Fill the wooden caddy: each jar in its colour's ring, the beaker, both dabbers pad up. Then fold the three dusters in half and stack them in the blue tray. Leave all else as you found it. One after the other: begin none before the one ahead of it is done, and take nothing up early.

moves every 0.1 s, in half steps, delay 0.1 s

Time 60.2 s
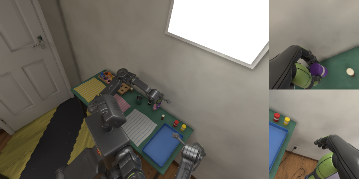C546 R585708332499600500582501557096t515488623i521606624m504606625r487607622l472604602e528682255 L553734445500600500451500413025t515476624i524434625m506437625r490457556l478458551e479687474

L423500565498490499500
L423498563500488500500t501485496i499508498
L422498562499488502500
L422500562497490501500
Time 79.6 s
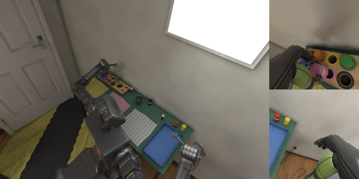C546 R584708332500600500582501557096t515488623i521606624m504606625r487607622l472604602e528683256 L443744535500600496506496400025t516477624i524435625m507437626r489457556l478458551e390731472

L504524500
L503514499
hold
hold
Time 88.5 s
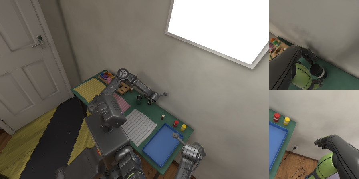C546 R585708332499600500582501557096t515488623i521606624m504606625r487607622l472604602e528682255 L545759468506599508527506404047t515484625i524422626m506423626r491460566l479461559e484688471

hold
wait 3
L497498503
hold
hold
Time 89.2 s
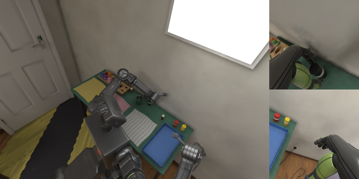C546 R585708332499600500582501557096t515488623i521606624m504606625r487607622l472604602e528682255 L545759468506600508527506404047t515484625i524422626m506423626r491460566l479461559e483688471

L497500501
hold
Lt500494500i499506500m500506500
hold
Li500506500m500506500
Lt500495500i500506500m500506500
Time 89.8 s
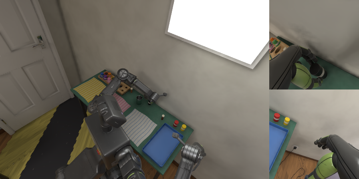C546 R585708332499600500582501557096t515488623i521606624m504606625r487607622l472604602e528682255 L545759468506599508527506404037t515479625i523427626m506428626r491460566l479461559e483688471

Lt500495500i500506500m500506500
Lt500495500i500506500m500506500
Lt500499500i500506500m500506500
Lt500495499i500502499m500502499
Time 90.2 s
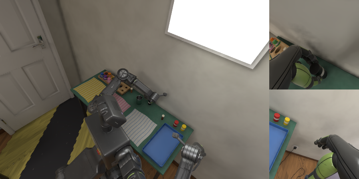C546 R585708332499600500582501557096t515488623i521606624m504606625r487607622l472604602e528682255 L545759468506600508527506404028t515476625i524433626m506434626r491460566l479461559e483688471

Lt501489498i499503499m500503498r499500499l500500499
Lt501482495i499505498m500505497r499500497l501500497
Li499507498m500507497
Lt501484496i499509498m500508497r500500497
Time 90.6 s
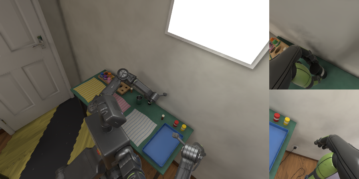C546 R585708332499600500582501557096t515488623i521606624m504606625r487607622l472604602e528682255 L545759468506600508527506404025t515474624i524433626m506434626r490460564l479461557e483688471

Lm500509497r500500497l501500498
Ll500500498
Lr500500497l500500498
L498496499m499508497r500499497l500500498
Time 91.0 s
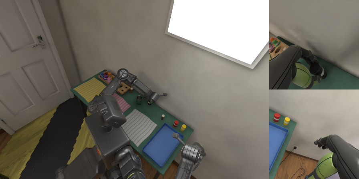C546 R585708332499600500582501557096t515488623i521606624m504606625r487607622l472604602e528682255 L545759468506600508527506404025t515474624i524434626m507435625r490460561l479461555e483688471

L498486499
L497476501t502484496r500499498l500499498
L499464502
L499454502
